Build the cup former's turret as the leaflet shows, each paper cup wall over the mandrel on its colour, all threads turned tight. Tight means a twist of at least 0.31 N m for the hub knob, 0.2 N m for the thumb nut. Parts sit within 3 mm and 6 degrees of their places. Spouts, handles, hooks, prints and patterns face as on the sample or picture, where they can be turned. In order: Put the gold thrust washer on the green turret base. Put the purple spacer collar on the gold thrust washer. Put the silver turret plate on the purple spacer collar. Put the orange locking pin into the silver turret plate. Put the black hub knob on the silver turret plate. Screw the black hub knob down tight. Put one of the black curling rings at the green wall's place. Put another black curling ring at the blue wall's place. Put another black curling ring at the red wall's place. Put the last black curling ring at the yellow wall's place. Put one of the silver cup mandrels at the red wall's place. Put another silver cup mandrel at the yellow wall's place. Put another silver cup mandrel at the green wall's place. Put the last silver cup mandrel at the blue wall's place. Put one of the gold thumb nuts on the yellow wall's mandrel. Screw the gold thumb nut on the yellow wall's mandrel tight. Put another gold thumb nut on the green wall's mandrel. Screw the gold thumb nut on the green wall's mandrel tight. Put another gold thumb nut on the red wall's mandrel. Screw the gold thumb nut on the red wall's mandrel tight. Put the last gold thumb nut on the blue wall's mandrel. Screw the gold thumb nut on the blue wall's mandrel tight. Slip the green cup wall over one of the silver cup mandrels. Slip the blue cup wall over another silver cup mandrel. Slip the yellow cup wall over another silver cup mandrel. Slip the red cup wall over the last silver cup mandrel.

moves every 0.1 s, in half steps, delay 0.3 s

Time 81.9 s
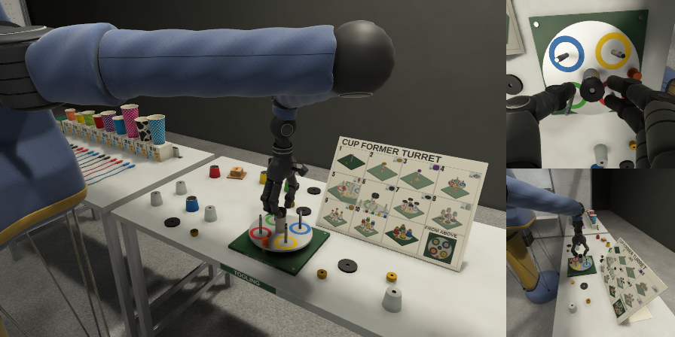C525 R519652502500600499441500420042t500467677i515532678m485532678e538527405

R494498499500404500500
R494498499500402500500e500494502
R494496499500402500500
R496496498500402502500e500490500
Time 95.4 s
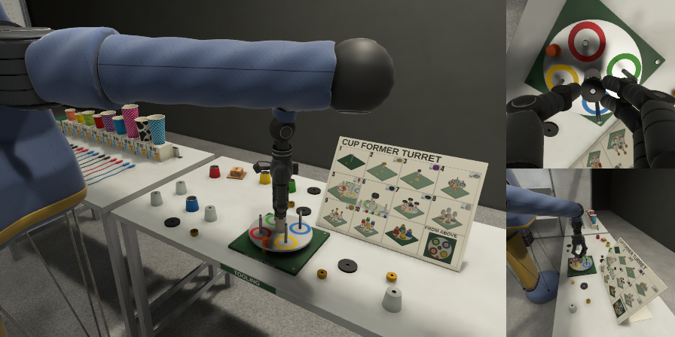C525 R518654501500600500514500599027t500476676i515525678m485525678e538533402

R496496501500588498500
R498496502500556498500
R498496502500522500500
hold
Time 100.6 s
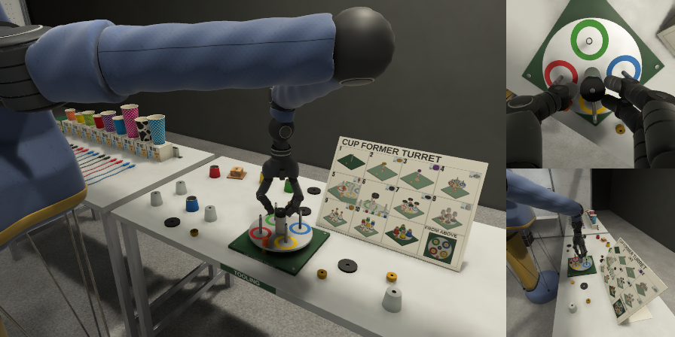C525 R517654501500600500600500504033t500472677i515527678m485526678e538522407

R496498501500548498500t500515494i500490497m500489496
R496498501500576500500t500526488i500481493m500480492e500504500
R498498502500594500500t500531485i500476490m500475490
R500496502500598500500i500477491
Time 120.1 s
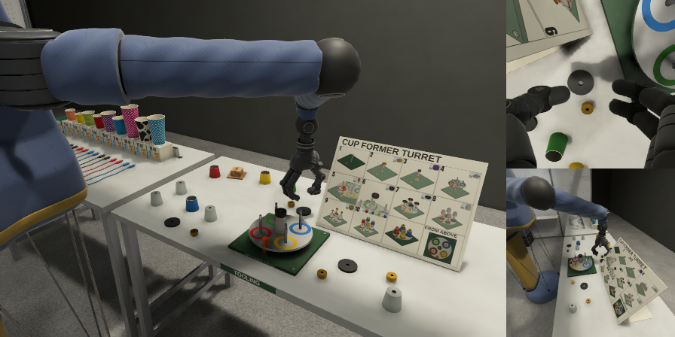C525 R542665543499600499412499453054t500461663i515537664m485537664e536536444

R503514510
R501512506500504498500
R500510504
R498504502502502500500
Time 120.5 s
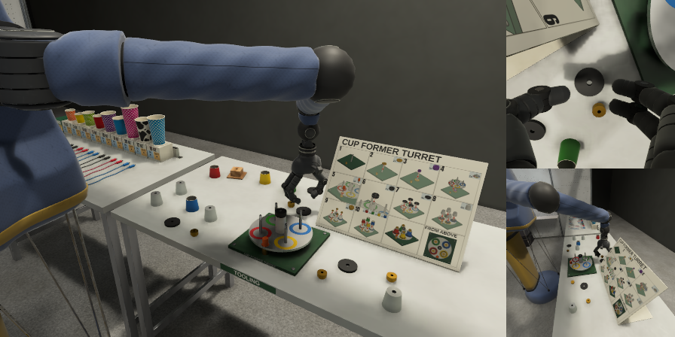C525 R544670547500600500408500461054t500461663i515537664m485537664e535540449

hold
hold
hold
R496504500
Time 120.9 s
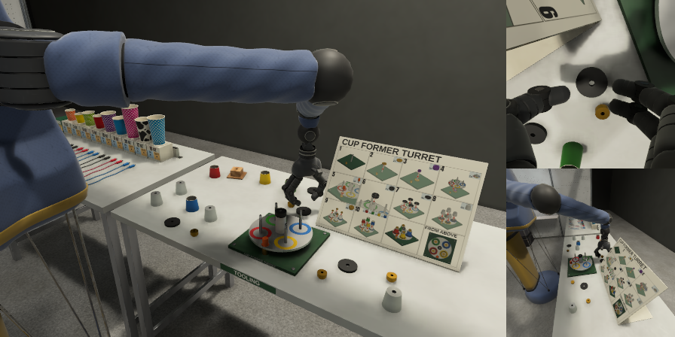C525 R544673548500600500407500463054t500461663i515537664m485537664e534542450

R496514501498498500500
R496526501
R496536503500498500500
R496536501
R496528500
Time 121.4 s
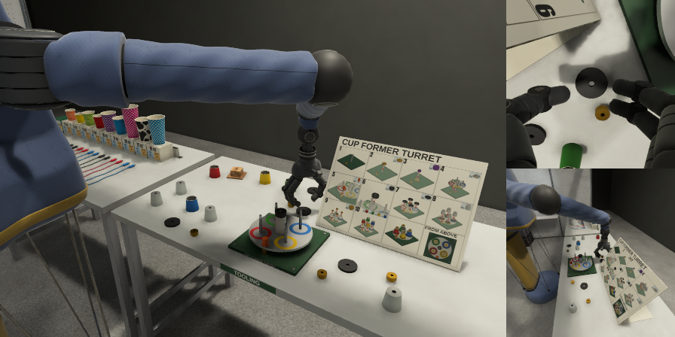C525 R544674548500600500407500462054t500461663i515537664m485537664e534543451

R498514500
R496506498
R496500500
hold
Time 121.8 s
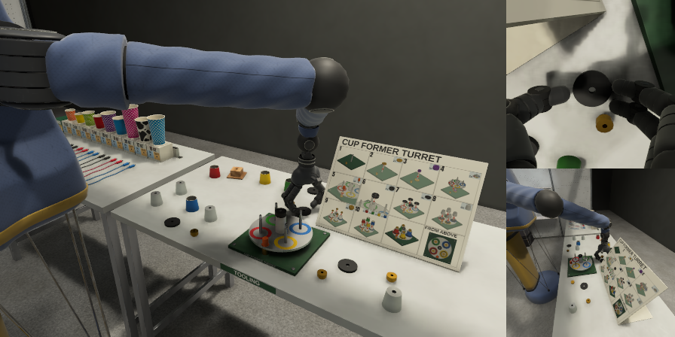C525 R544682549500600500408499462054t500461663i515537664m485537664e533547453

hold
hold
R498498500t500508496i500492496m500492496
Rt500501500i500499500m500499500
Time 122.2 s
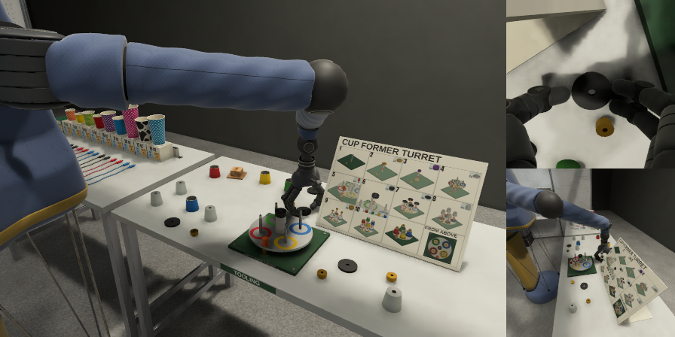C525 R544683549500600500408500462054t500461663i515537664m485537664e533548453

Rt500502500i500499500m500499500
R496498498t500496501i500502500m500496498
Rt500499501m500501500
R498498500t500502499i500498498m500499499
Rm500501499
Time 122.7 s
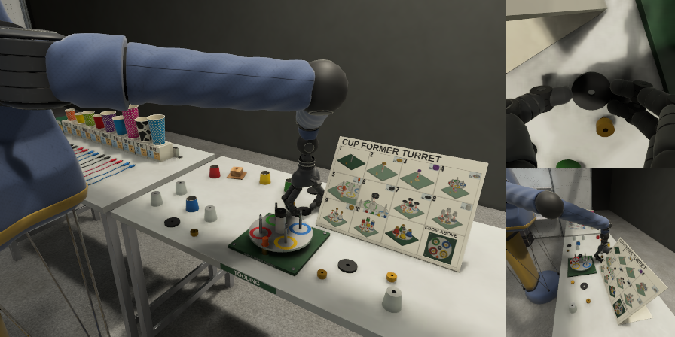C525 R544683549500600500408500462048t500464662i515534663m485534663e533548453

Rt500503498m500499498
Ri500498499
Rt500503497i500497497m500498498
Ri500497498
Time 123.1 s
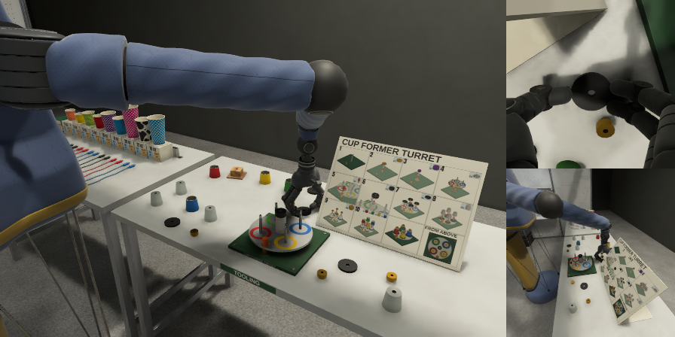C525 R544684549500600500408500462047t500464661i515534662m485533661e533548453

Rt500502498
R496494500t500503498m500497499
R496492500i500497499
R498490500t500504498
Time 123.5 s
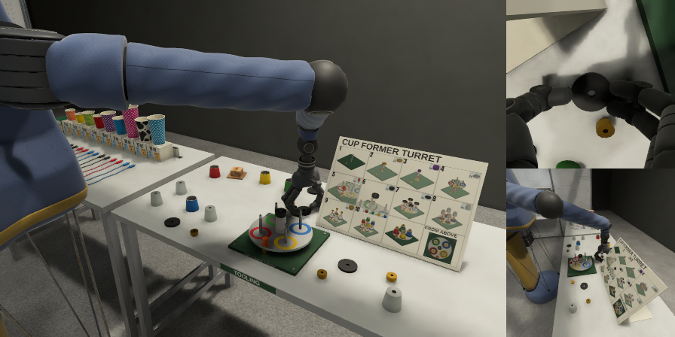C525 R544684549500600500408500462046t500465659i515533660m485533660e533548453

R498488498i500496499m500496499e499494508
R498486498t500505499
R494478497i500495498m500495498
R493470493
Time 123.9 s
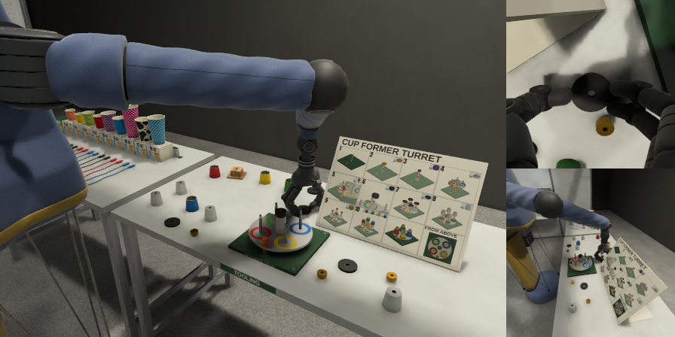C525 R544683549500600500408500462046t500465659i515533660m485533660e533548453

R484454484t500505498
R471438474
R461424461
R452418450
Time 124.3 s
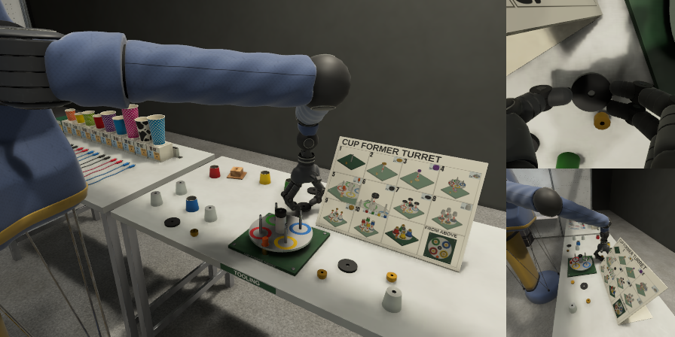C525 R543678548500600500408500462046t500465659i515533660m485533660e533545452

R445420443498500500500e511464443
R439428440
R436440435
R434452433
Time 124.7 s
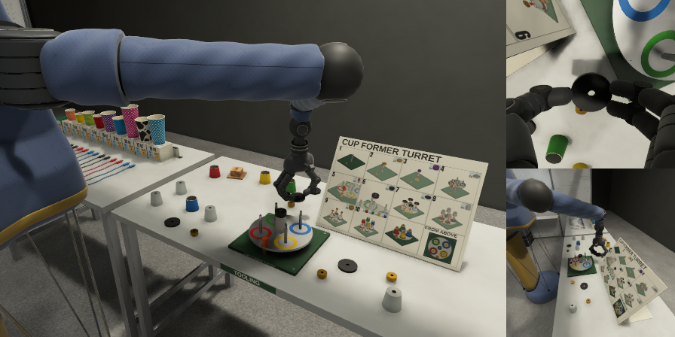C525 R535663539500600501408501462046t500465659i515533660m485533660e536538440

R439470438
R448486447e502482464
R464498463e500476484
R478500481e501480494
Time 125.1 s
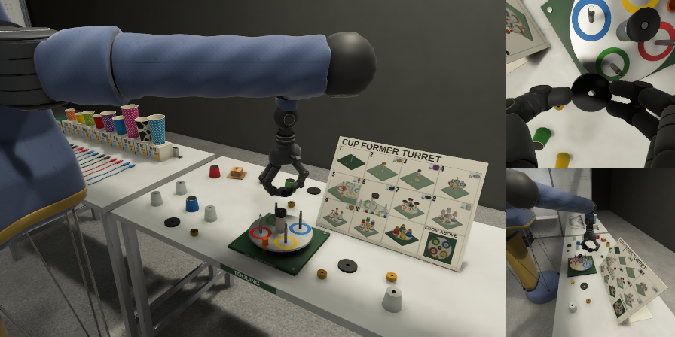C525 R522651526501600500408501462046t500465659i515533660m485533660e538532427

R487500492e500494498
hold
hold
hold
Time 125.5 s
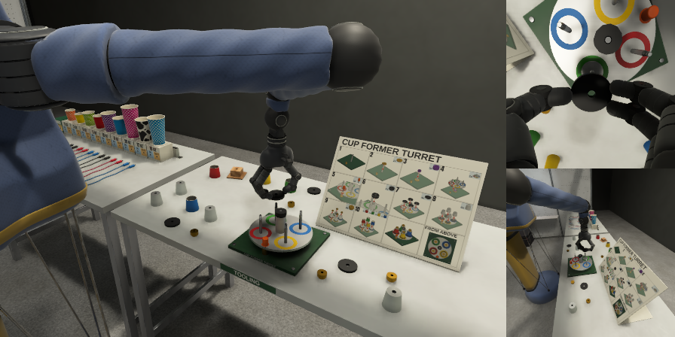C525 R515651519500600500408500462046t500465659i515533660m485533660e538528422

hold
hold
R498502500
R498508498498500502500
R499514496496500501500
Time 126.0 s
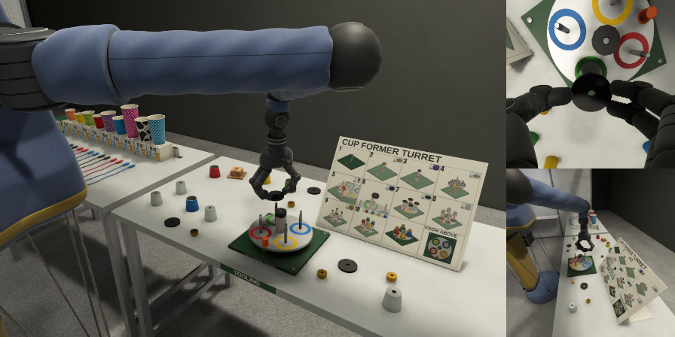C525 R515651519500600500408500462046t500465659i515533660m485533660e538528422

R500518496496500501500
R498522498
R498522498
R498526498500500500500
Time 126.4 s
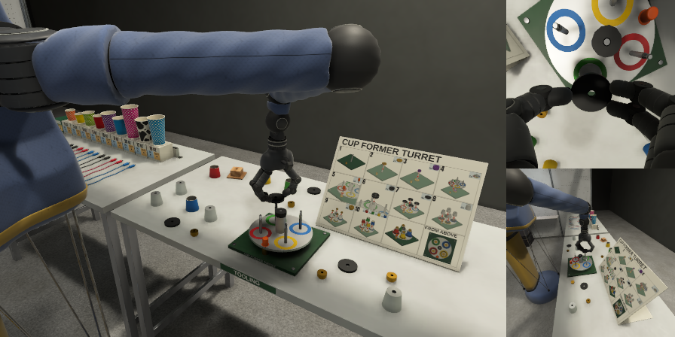C525 R515654518499600498408498461046t500465659i515533660m485533660e538529423

R498530500t500505499m500494497e500512512
R496542500
R496550500
R496552500
